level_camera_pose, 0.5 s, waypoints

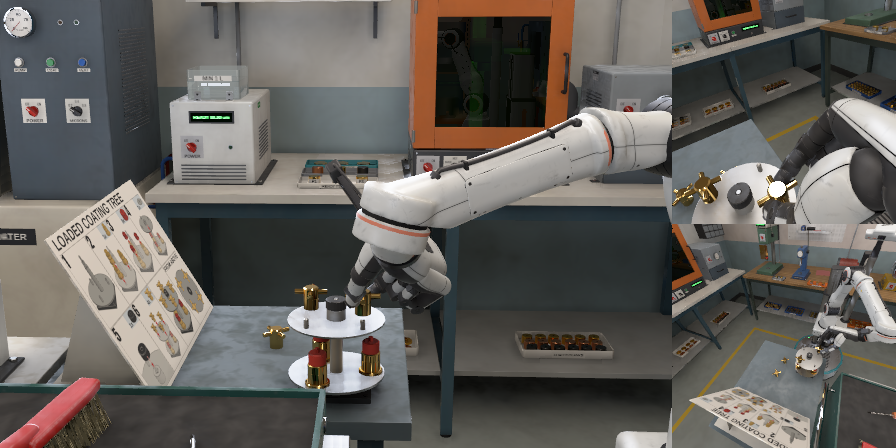R 42 413 1141, -44 74 50, 75 0 66, 7, tips 22 46 176, 23 85 178, 10 63 89, -14 60 80, -31 59 73. Base. Camera 588, 0 26 97, 100 0 0
R511603535456574550575500566007t500500500i500500500m500500500r500500500l500500500 B500500500

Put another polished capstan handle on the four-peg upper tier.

R511606535457576548576502564000t502518494i503481494l501500500
